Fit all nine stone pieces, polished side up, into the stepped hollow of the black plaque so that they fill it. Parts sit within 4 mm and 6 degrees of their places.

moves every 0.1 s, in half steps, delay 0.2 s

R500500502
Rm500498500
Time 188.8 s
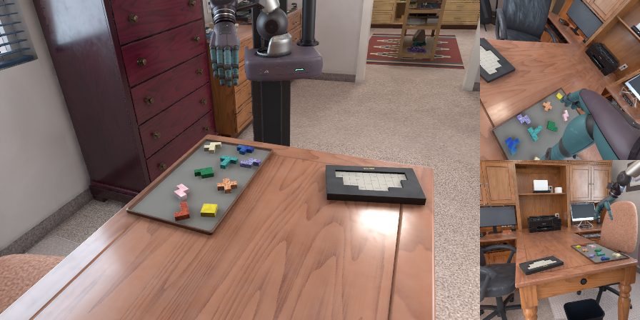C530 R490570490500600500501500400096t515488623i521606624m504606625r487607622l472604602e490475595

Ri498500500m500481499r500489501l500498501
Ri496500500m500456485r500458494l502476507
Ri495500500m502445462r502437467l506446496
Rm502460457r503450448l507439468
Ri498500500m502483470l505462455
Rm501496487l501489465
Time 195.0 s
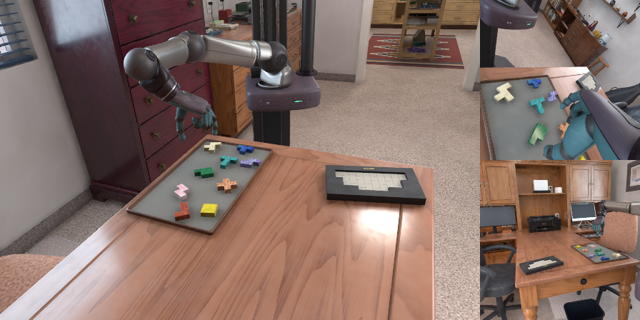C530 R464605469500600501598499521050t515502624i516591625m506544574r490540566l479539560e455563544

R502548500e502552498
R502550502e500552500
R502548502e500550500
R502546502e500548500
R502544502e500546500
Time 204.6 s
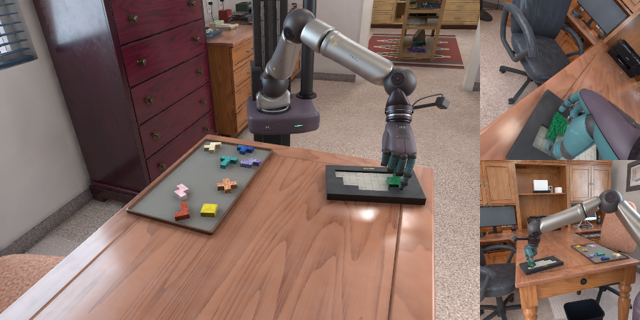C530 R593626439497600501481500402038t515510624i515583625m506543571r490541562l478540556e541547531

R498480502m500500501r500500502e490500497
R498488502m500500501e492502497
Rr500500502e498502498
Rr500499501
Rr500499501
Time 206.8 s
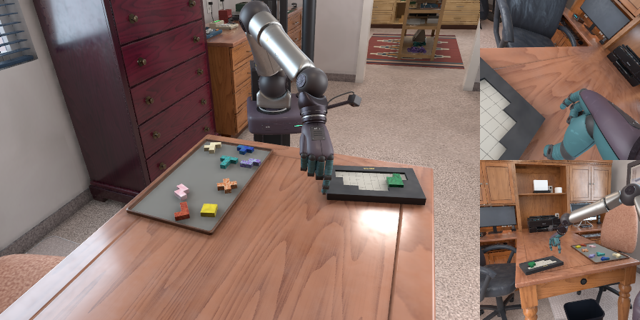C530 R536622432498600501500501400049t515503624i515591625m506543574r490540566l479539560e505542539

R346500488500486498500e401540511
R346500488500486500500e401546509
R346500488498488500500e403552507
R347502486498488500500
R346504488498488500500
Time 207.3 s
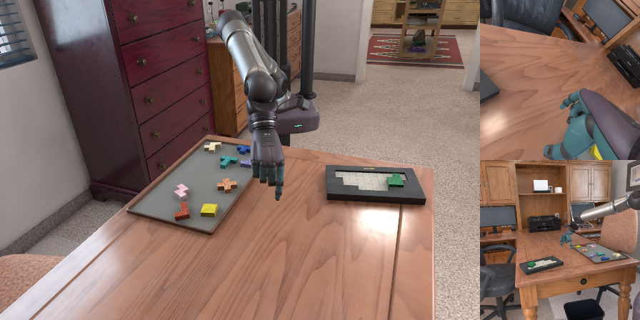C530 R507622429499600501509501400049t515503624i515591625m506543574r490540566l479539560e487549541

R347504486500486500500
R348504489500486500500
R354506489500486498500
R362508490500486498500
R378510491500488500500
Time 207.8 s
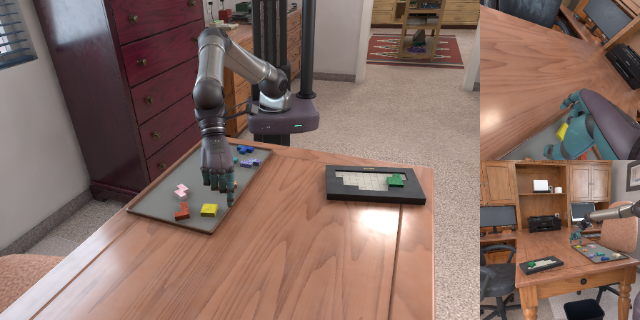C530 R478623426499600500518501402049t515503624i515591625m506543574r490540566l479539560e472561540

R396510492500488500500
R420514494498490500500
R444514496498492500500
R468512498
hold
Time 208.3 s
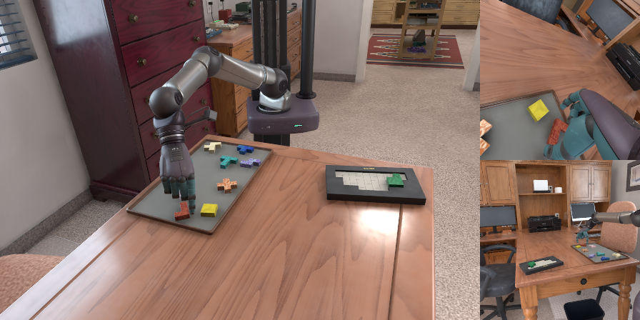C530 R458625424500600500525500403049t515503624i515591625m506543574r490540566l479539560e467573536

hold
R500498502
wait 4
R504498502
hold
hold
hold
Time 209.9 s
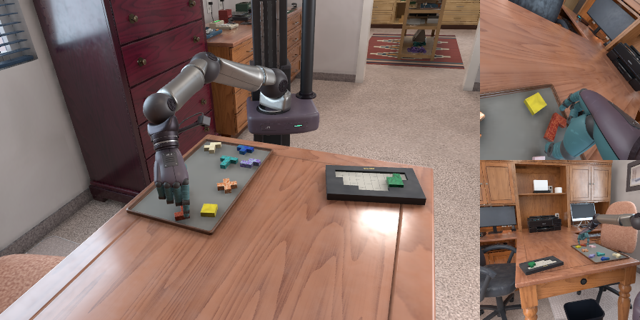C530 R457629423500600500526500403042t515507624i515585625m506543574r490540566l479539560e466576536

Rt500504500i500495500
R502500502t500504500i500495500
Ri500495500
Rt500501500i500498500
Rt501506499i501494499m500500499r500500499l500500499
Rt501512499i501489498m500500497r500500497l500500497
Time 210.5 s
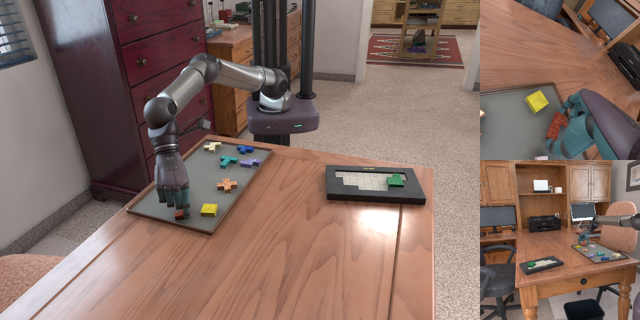C530 R457630423500600500526500403033t515512624i515578625m506543574r490540566l479539559e465577536

Rt501513499i501488498l501500497
Rt501514498i501487498m500500497r500500497
Ri501487498m500500497r500500497l501501497
Rm500500497
R502496502m500500497r500500497l500500498
R506482502500498500500m500500497r500500497l500500498
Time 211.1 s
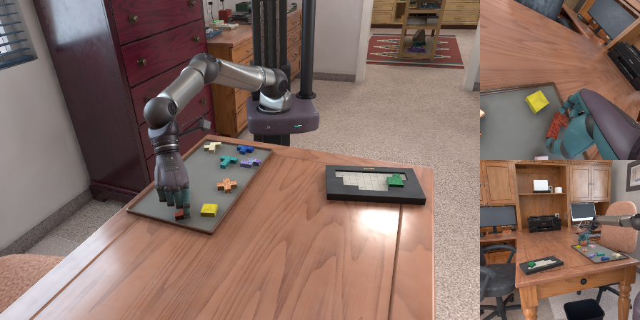C530 R457631423500600500526500403031t515514624i515577625m506543569r490540561l479540555e465577536

R514468503500496500500
R538460507500488500500m500500497r500501498l500501498
R567462513500480500500
R599468517500472500500
R623472523500468500500t500514499m500501498r499501499l500501499
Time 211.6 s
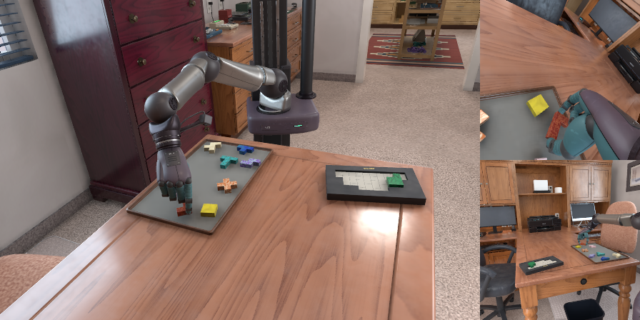C530 R461626424500600500531500405031t515514624i515577625m506544565r491541557l479540552e466574536

R637478524500466500500
R642480527500466500500e511468511
R646484527500466500500m500501500r500502499e514472507
R648486527500468500500e516476501
R648488527500468500500
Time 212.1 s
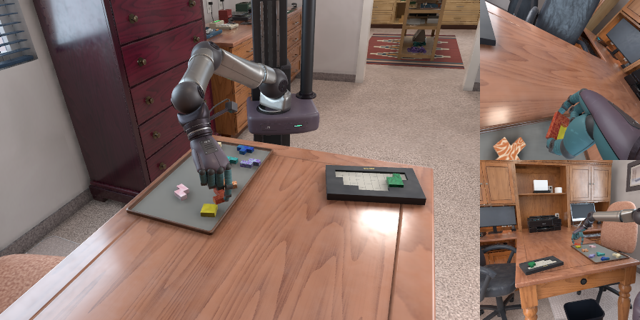C530 R485622429500600500550500414032t515514624i515577625m506545563r490542556l478541551e468567539

R648490527500468500500
R646492527500470500500
R646494527500470500500
R646496527500470500500
R646496527500470500500e532494472
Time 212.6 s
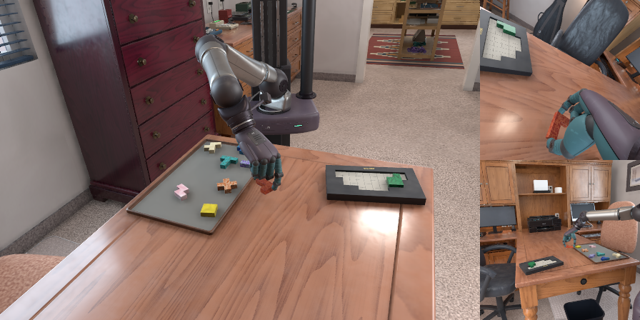C530 R513620434499600500567500426032t515514624i515577625m506545563r490543556l478541551e473563538

R647496525500470500500
R647496525500470498500
R646498527500470498500
R646498527500470498500
R646498527500470500500
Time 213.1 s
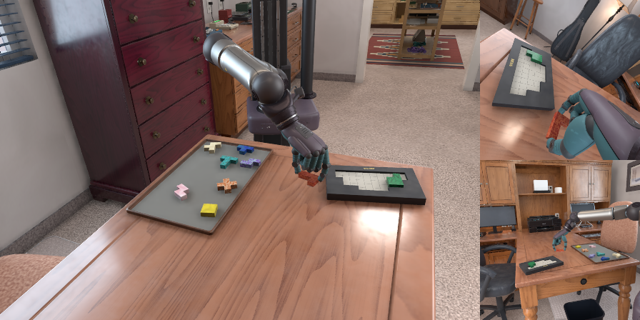C530 R541620439499600500580500441032t515514624i515577625m506545563r490543556l478541551e480561533

R646500527498468500500e558512454
R646502527498468500500e562518451
R644502527498468500500e566522449
R639502524500468500500
R631502524500468500500
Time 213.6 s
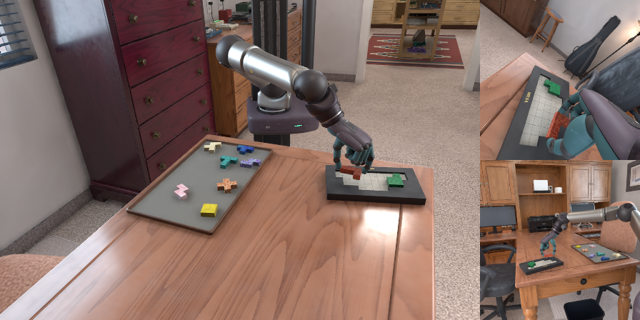C530 R569620444499600499591500458032t515514624i515577625m506545563r490543556l478541551e492563524

R615504521500470498500
R599506519500472498500
R573508516500476498500
R551512512500480500500
R529510508
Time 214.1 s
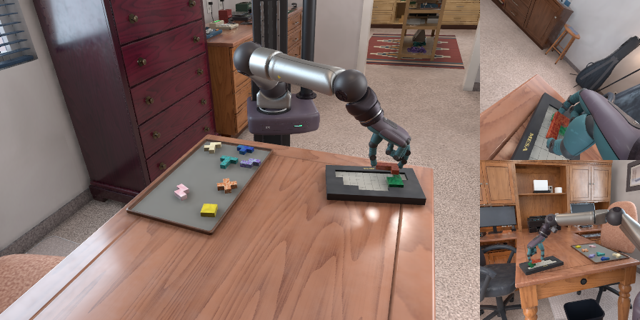C530 R591622448500600500597500477032t515514624i515577625m506545563r490543556l478541551e504567517

R514504503498494500500
hold
hold
hold
hold
hold
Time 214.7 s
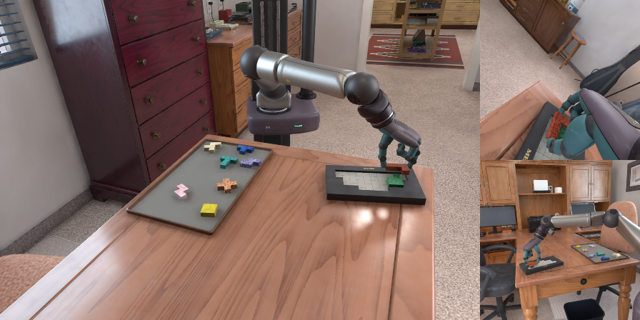C530 R595623448500600499598500482032t515514624i515577625m506545563r490543556l478541551e507569515

R496498502
hold
hold
hold
R498498502
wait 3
R498500502502498500500
R500504502
R500506500
R500508502
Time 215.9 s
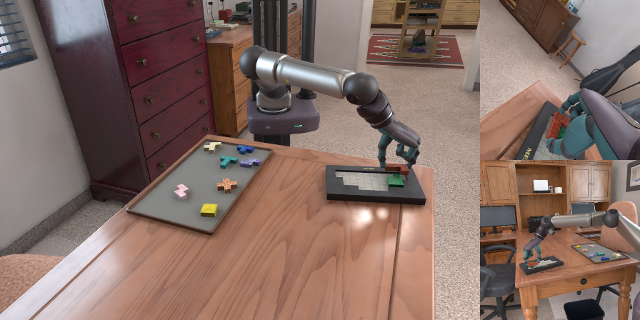C530 R594623448500600499598500482032t515514624i515577625m506545563r490543556l478541551e507569515

R498510502
R498512502
R498514502
R498512502500502500500
R500508502
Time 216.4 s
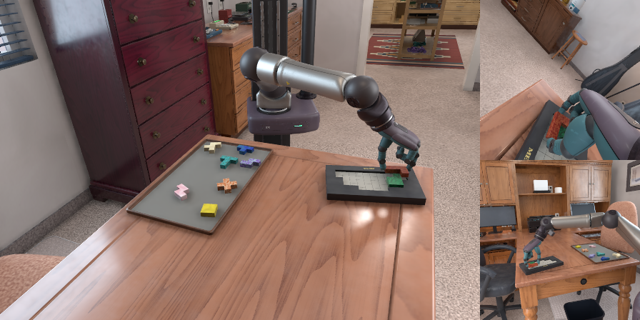C530 R595625448499600500599501483032t515514624i515577625m506545563r490543556l478541551e507570514

R500502502500504500500
hold
hold
hold
hold
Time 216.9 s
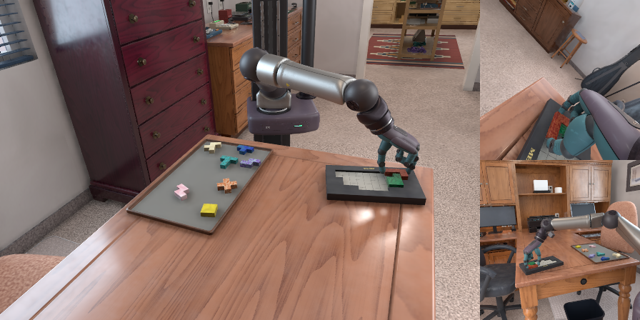C530 R595627448499600500598501481032t515514624i515577625m506545563r490543556l478541551e507570514

R498500502t501508499i501493499
Rt500501500i500499500
Rt500498500i500502500
Rt500496500i500504500
Rt500496500i500504500
Rt500498500m500500501r500499501l500500501
Ri500502500m500499505r500498504l500500503
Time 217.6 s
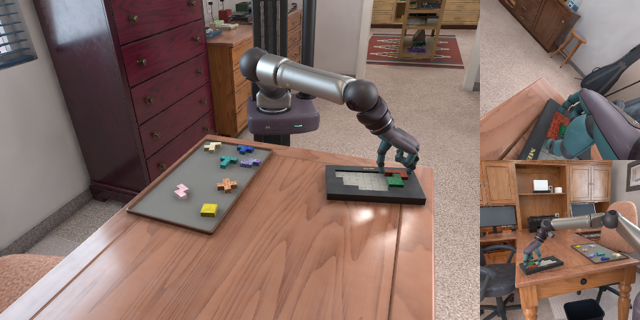C530 R595627448499600500598501481037t515511624i515580625m506545563r490543556l478541551e507570515

Rm500498507r500499503l500499503
R500486502m500498508r500499506l501498505
R500474502t500501500m500500506r500499505
R500468502r500500504l500500503
R498470502r500500502l500500502
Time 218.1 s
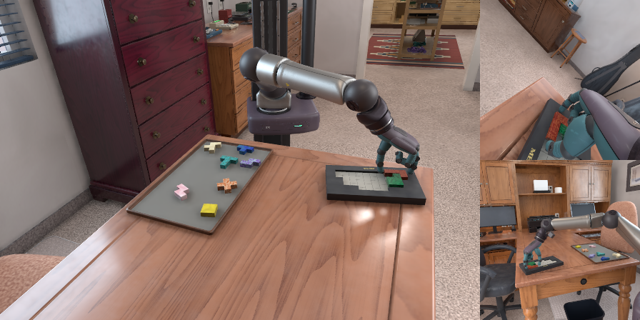C530 R595627448499600500598501481039t515509624i515583625m506543571r490541562l478540556e507570515

R498480502m500500501r500500502l500500502
hold
hold
hold
hold
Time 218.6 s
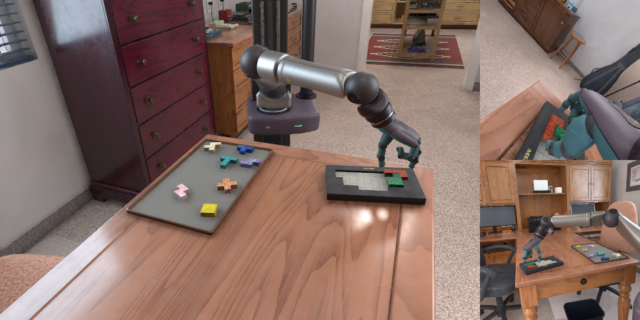C530 R595622448499600500598501481038t515510624i515583625m506544574r490541565l478539559e507568515

R483496509500502500500t501493500i500508500
R467494518500504500500e465492513
R441494532500506500500t500494500
R423494542500508500500
R402496555500508500500
R385498564500510500500
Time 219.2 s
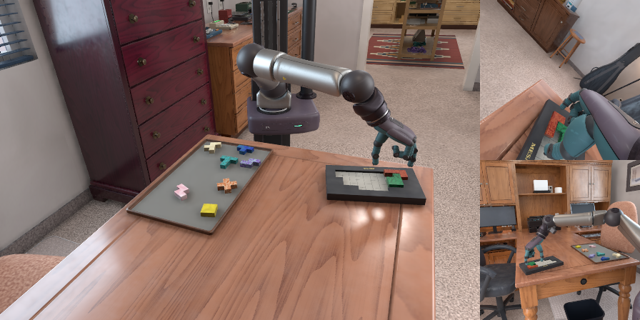C530 R590622451499600500598501479049t515503625i515591625m506544574r490541565l478539559e500566519

R374498569500510500500
R370500570500510500500e397472593
R368500572500510500500e400480597
R368500572500510500500
R366500574502510500500
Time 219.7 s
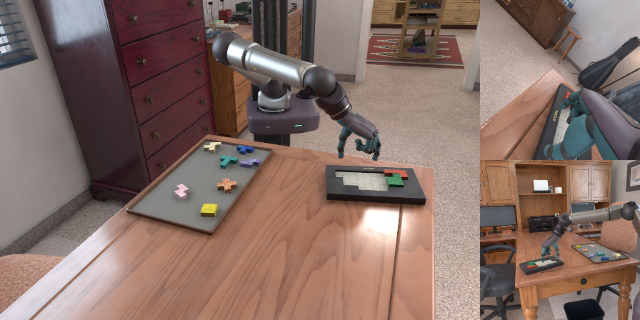C530 R568621462500600500596500473050t515503625i515591625m506544574r490541565l478539559e480559535

R368500574502508500500
R368500574502508500500
R368502572500508500500
R368502572500510500500
R368504572500510500500e443512618
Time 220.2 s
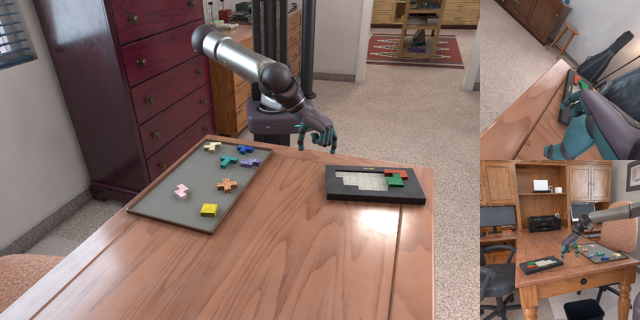C530 R539622477500600500594500466050t515503625i515591625m506544574r490541565l478539559e465557556

R368506572502510500500e449518619
R370506572502510500500e455522617
R374508571502510500500
R383508567500510500500
R395510558500510500500
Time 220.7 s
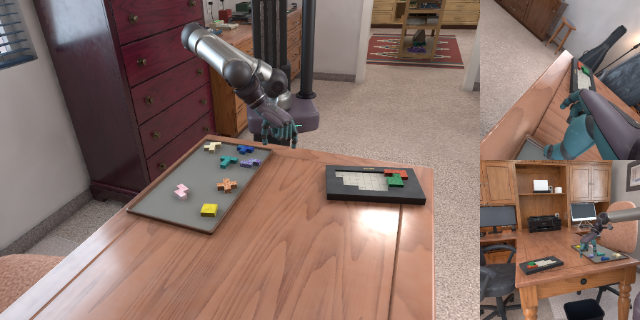C530 R516623488500600500592500461050t515503625i515591625m506544574r490541565l478539559e454560579

R412512550
R433514537502506502500
R452516528502506502500
R473514518
R487508509500502500500
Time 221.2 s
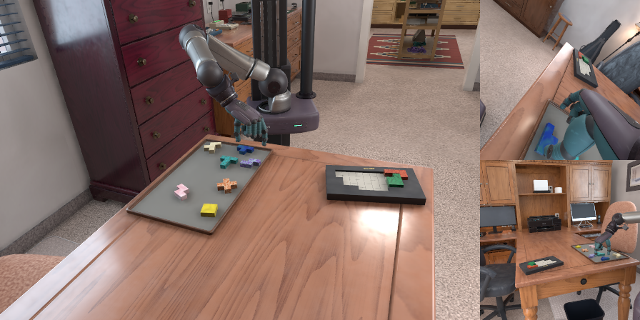C530 R498625498500600500590500456050t515503625i515591625m506544574r490541565l478539559e451563593

hold
hold
hold
hold
hold
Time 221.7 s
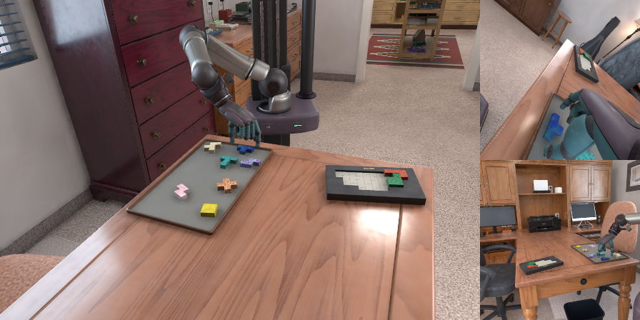C530 R495626499500600500589500455050t515503625i515591625m506544574r490541565l478539559e451564594

R502500500
R504500500
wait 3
R502510500t500504500i500494500
R500520500
R500526500t500504500i500494500
R500524500t500504500i500494500
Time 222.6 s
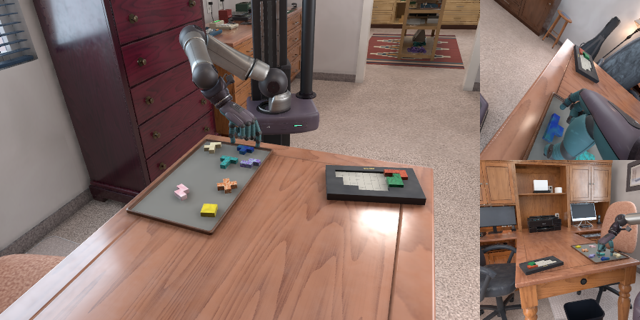C530 R496628499500600500589500454044t515505625i515586625m506544574r490541565l478539559e451564594

Rt500504500i500494500
Rt500504500i500495500
Rt500503500i500495500
R502500502t500504500i500495500
Rt500504500i500495500
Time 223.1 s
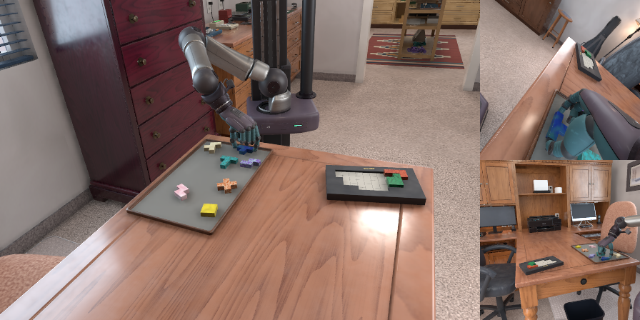C530 R496631499500600500589500455035t515511625i515578625m506544574r490541565l478539559e450565593

Rt500502500i500498500
Rt501507499i501494499m500500498r500500499l501500499
Rt501512499i501489498m500500497r500500497l501500497
Rt501513499i501488498m500500497
Rt501514499i501486498m500500497r500500497l501500497
Rm500500497r500500497
Rm500500497l500500498
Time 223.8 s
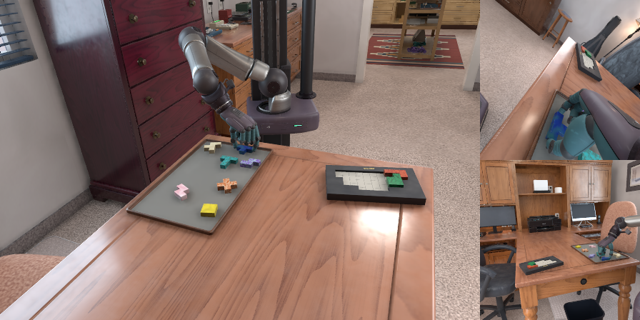C530 R496631499500600500589500455032t515512624i515576625m506544571r490541563l479539556e450565593

R500496500m500500497r500500497l500500498
R504484498
R510468495m500500497r500501497l500501498
R533460482500496500500
R559460468500492500500m500500497l500501498
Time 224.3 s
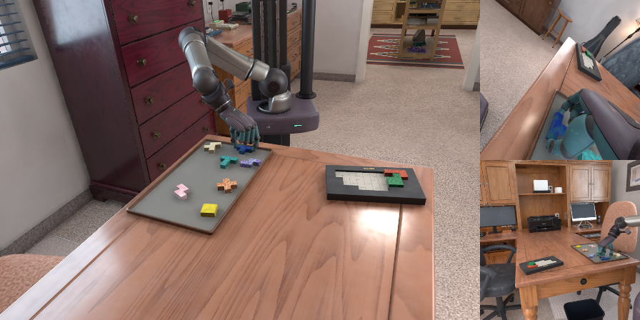C530 R496630499500600500589500454032t515512624i515576625m506544566r490540559l479540553e451564593

R586464450500488500500m500501498r499501499l500501499
R605470438500488500500e519480405
R618476431498488500500e524482392
R624482427498488500500r500501499l500501499e531486384
R628484425498488500500e539486381
